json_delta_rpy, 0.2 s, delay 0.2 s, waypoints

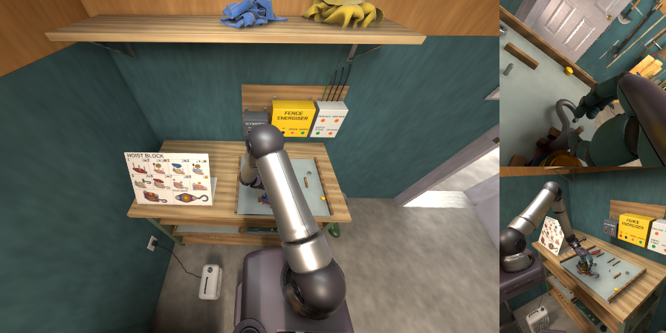R 473 -2 88, -3 -38 -93, -1 -93 38, 26, tips 15 34 123, 22 71 125, 5 79 126, -10 42 58, -22 41 52. Base. Camera 19 157 864, 63 2 -78, 3 -100 0

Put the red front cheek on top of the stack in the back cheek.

{"arm": {"position": {"x": 8.6, "y": 6.5, "z": 29.2}, "rotation": {"roll": 1.5, "pitch": 0.0, "yaw": 7.0}, "grip": 0.81, "thumb": {"thumb_x": 0.0, "thumb_y": -35.0, "thumb_z": 1.0}, "index": {"index_x": 2.0, "index_y": 24.0, "index_z": 0.0}, "middle": {"middle_x": 2.0, "middle_y": 15.0, "middle_z": 0.0}, "ring": {"ring_x": -0.1, "ring_y": -1.9, "ring_z": 8.0}, "little": {"little_x": 0.7, "little_y": -1.9, "little_z": 7.3}}, "base": {"forward": 0.0, "left": 0.1, "turn_left": 0.0}}
